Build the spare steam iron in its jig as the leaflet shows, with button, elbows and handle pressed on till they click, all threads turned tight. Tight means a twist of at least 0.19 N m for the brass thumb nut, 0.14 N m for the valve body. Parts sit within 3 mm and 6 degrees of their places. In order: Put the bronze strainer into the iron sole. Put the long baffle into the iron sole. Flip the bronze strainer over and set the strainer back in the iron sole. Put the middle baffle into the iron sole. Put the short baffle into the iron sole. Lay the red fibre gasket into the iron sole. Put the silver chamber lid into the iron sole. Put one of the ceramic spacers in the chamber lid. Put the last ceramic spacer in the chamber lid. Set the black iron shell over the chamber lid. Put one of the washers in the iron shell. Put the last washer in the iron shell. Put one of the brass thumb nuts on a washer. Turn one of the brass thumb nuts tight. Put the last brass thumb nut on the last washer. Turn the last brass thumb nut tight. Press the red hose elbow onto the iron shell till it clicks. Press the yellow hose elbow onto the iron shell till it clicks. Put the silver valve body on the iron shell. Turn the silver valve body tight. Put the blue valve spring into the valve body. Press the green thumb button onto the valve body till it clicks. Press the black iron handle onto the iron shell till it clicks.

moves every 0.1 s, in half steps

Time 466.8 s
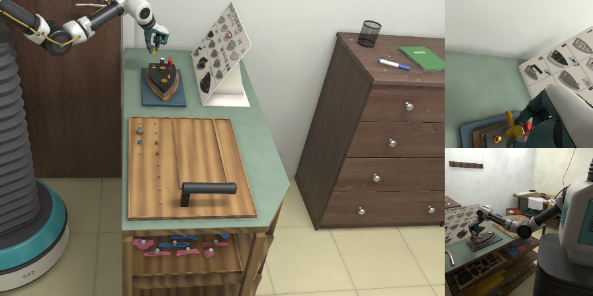C537 R460712674500600500559500581005t515532624i515560626m506544566r490542559l478541553e383682612

hold
hold
hold
R500506500500510500500
R501520502500518500500
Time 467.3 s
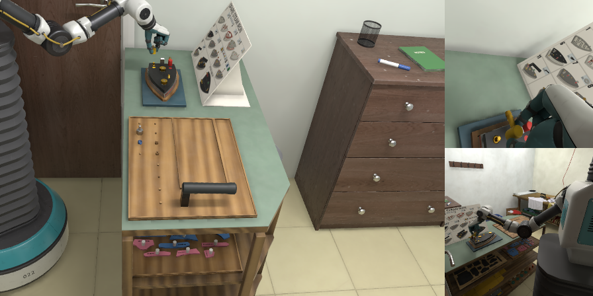C537 R461714673499600500562501578005t515532624i515560626m506544566r490542559l478541553e383682612

R501536502500518500500
R500542500502512499500t502505499
R500532500
R497514500
R497502500499500498500
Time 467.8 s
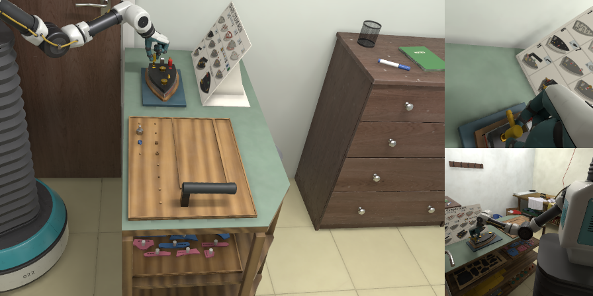C537 R462721674500600501568500574005t516532624i515560626m506544566r490542559l478541553e381684612

hold
hold
hold
R498496501500498500500
R498498501500492500500
R500500500502490499500
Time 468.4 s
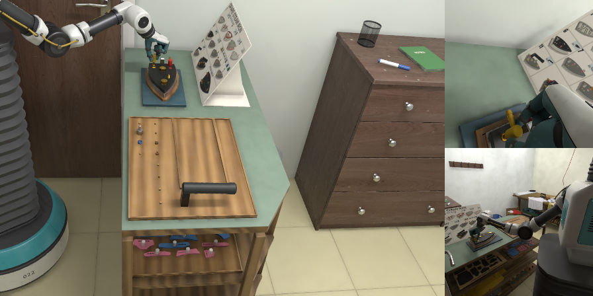C537 R462722674500600500566500575005t516532624i515560626m506544566r490542559l478541553e381683612

R499502498
R497504500t499505499i501494498
R496506501
R496508501
R497510500
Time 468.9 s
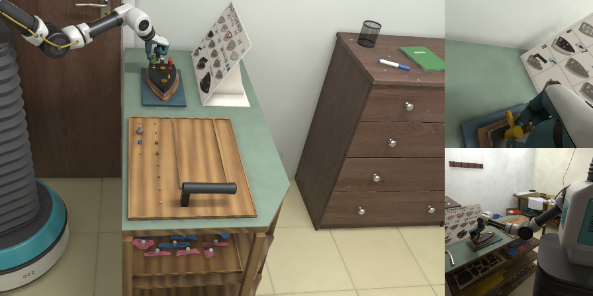C537 R462724674500600501564499577006t515531624i516559625m506544566r490542559l478541553e381684611

R497508500
R499504498
R497500500500500500500
R497498500
Rt502506499
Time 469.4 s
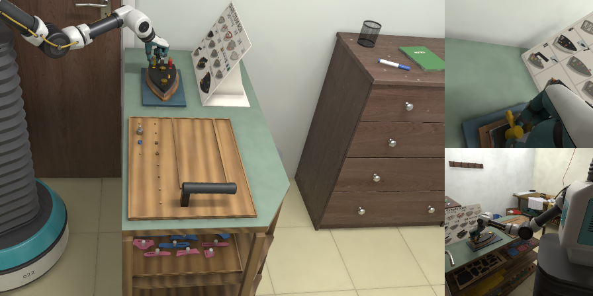C537 R462725674500600501564500577005t514532624i516559625m506544566r490542559l478541553e381684611

hold
Rt501503499i500497499
Rt499500500i500499500
Rt499498500i500502500
Rt500496500i500504500
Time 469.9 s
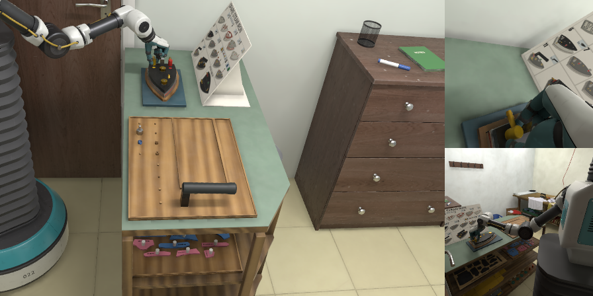C537 R462726674500600501564500577008t514530624i516561625m506544566r490542559l478541553e381684611

Rt500496500i500504500
Rt500498500i499504500m500500501r500500501l500500501
Ri499503500m500499503r500500502l501498502
Rm500499505r500501503l501498503
Rm500500505r500501503l501498503
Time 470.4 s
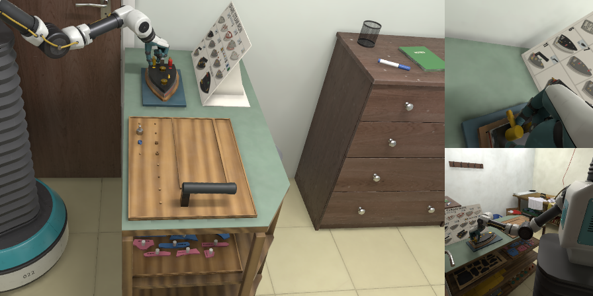C537 R462726674500600501564500577013t514527624i515566625m506543570r490542561l479539556e381684611

Rm500500505r500500502l500500502
Rm500500502r500500502l500500502
Rm500500502
Rr500499501l500500502
Rr500499501
R497494500
R497490500r500499501
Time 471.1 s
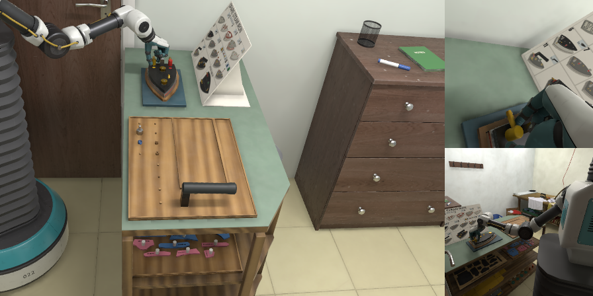C537 R462725674500600501564500577013t514527624i515566626m506543574r490541564l479539559e381684611

R497482500
R497474500r500499501
R497470500
R497472500
hold
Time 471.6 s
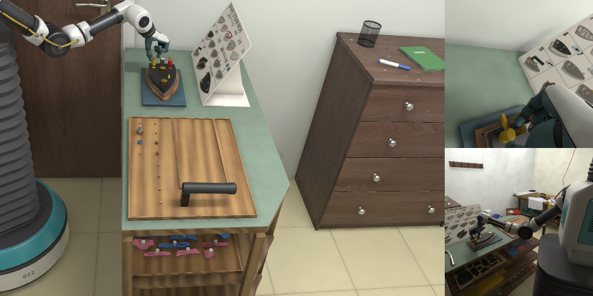C537 R462720674500600501564500577013t514527624i515566626m506543574r490540566l479539559e382683611

R497490500
hold
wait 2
Rt500505500i500495500
hold
Rt501505500i501494500
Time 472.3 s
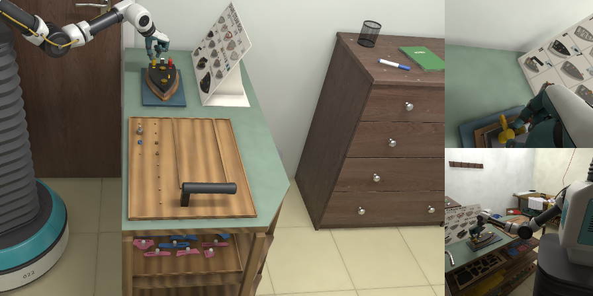C537 R462720674500600501564500577007t515532624i515562626m506543574r490540566l479539559e382683611

Rt501504500i501494500
Rt500504500
Rt500503499i500496499
Rt501515495i502485494m500500498r500500499l500501499
Rt500503499i500496499m500501500r500500501l500501500
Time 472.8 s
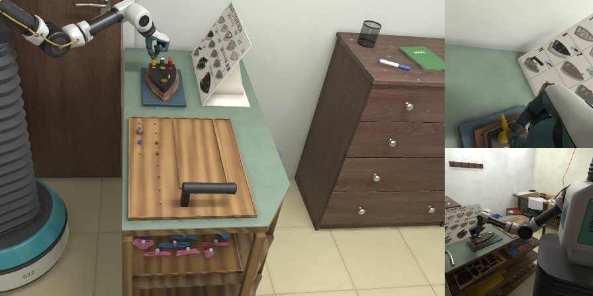C537 R462720674500600501564500577000t515540623i517551623m506543573r490540565l478539559e382683611

Rt501510496i502490496m500500498r500500498l500501499
Rt501505499i501495499m500500497r500500497l501501497
Rt500499501i500501501
Rm500500497r500500497
Rt500497501i499505501m500500504r500500502l500499503
Rt500498501r500500502
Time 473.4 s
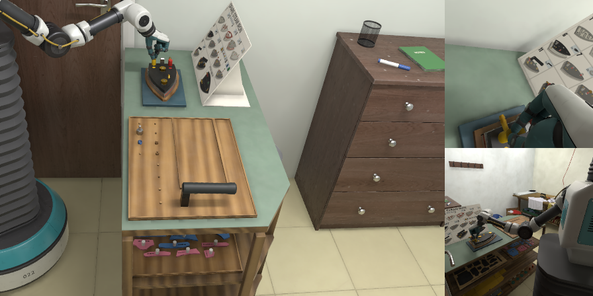C537 R462720674500600501564500577000t515538624i516555625m506543572r490540563l479539558e382683611

Rm500500502
Ri500501500m500500501r500500502
Rl500500501
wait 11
R496504501498500501500
R496510501
R494510500
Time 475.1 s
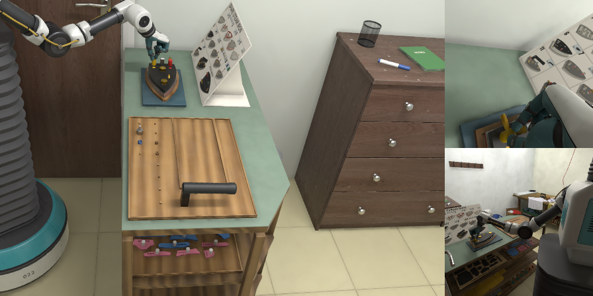C537 R462721674499600500564500577000t515537625i516557625m506543574r490540566l479539560e382683611

R494510500
hold
R494508500498500501500
hold
hold
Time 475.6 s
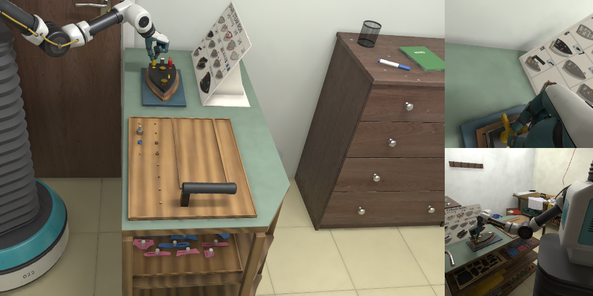C537 R461721674500600500564500577000t515537624i516557625m506543574r490540566l479539560e382683612

R496512498498502501500
R495518497498504501500
R492520497
R492524497497502503500
hold
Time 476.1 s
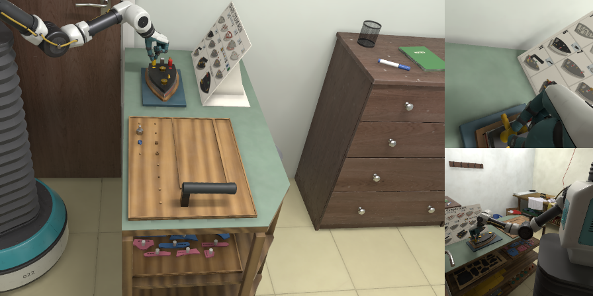C537 R461721674500600500566500575000t515537624i516557625m506543574r490540566l479539560e381683612

hold
hold
R495516497t501499500
R496508498498500501500t502499500
R497502500
R497496500500500500500
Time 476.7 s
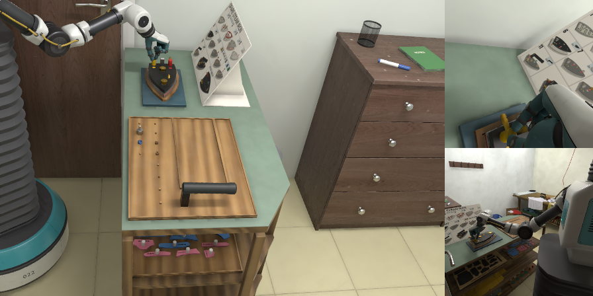C537 R462721674499600500566501575000t515536624i516557625m506543574r490540566l479539560e381683612

R497490500t501500500
R497486500t499500500
R497486500
Rt499500500
hold
Rt501500500
hold
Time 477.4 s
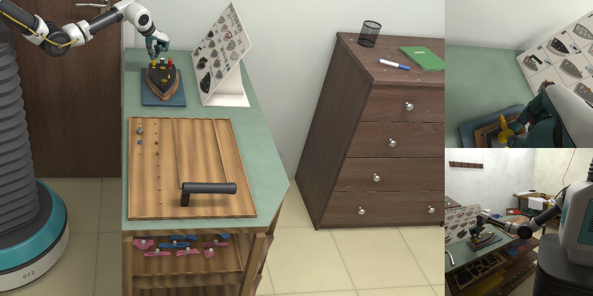C537 R462720674499600500566501575000t516536624i516557625m506543574r490540566l479539560e381683612

hold
R497496500
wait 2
R497474500
R497454500
R497458500
hold
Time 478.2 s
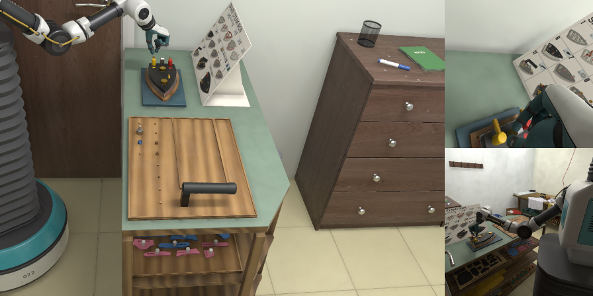C537 R462714674500600500566500575000t516536624i516557625m506543574r490540566l479539560e382682612

R497496500
hold
hold
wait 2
Rt500495501i500507502m500500504
Rt499481503i500523503m499501520
